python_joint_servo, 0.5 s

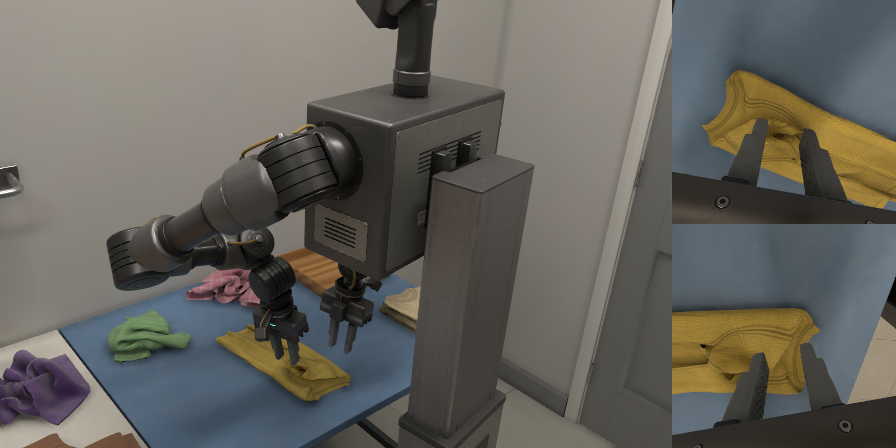R joints 61 -8 -125 120 -72 -45 120, 191 -14 892, 2 14 -99, -99 -15 -4, 30. L joints 54 21 -107 124 -70 -44 106, 245 102 893, -3 -19 -98, 98 17 -6, 30. Torso joints 919. Base. Camera -600 942 1755, 59 -69 -41, -75 -66 4
right.servo_j([1.071, -0.144, -2.175, 2.093, -1.256, -0.794, 2.090])
right.gripper.move(0.030)
left.servo_j([0.951, 0.375, -1.861, 2.166, -1.226, -0.775, 1.843])
left.gripper.move(0.030)
torso.move(0.919)
base.move(0.000, 0.000, 0.000)

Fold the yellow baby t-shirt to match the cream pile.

right.servo_j([1.038, -0.107, -2.177, 2.102, -1.247, -0.838, 2.237])
left.servo_j([0.963, 0.269, -2.031, 2.212, -1.221, -0.870, 1.826])
